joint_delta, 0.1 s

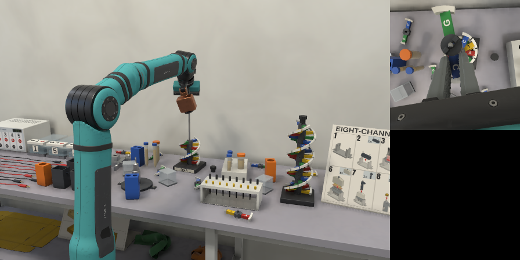R joints -10 1 85 10 69 159, 739 151 304, 40 23 -89, 49 -87 0, 13. Base. Camera -494 -777 590, 78 57 -25, 58 -81 -1

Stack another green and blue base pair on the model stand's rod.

R499498517500485499487 B500500500
